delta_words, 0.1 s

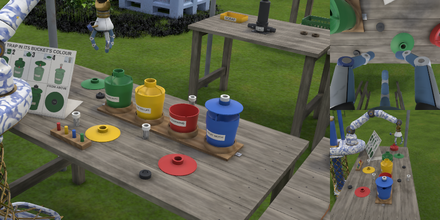R -263 647 1959, 1 100 -1, -41 1 91, 56, tips 0 -36 146, 31 18 146, -31 18 146. Base. Camera 875, 2 44 90, 100 -4 0

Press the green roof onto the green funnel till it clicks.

R down 1 tipaway 0 open 1t500500500i500500500m500500500 B500509500
